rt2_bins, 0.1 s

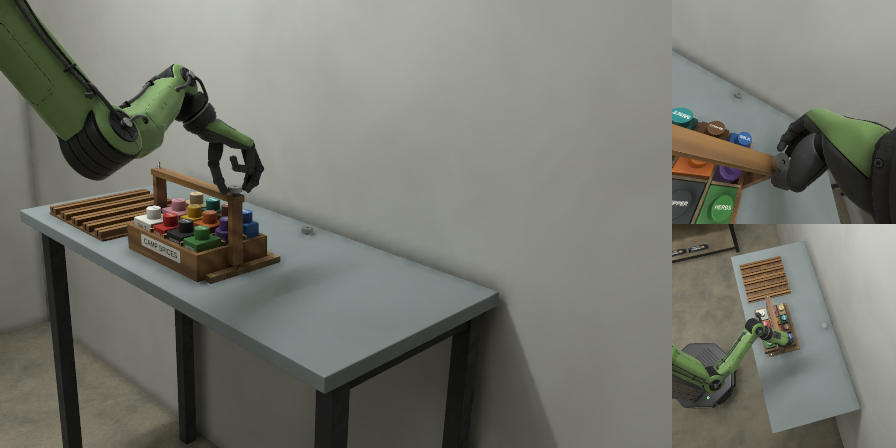R 463 -443 181, -7 -11 -99, 63 -77 4, 30, tips 14 24 124, 24 69 125, 7 69 125, -10 40 62. Base. Camera -808 -908 557, 93 19 -32, 21 -98 4

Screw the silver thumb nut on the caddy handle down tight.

0 128 128 128 123 132 141 201 128 128 128 128 130 128 128 127 128 128 128 128 128 128 128
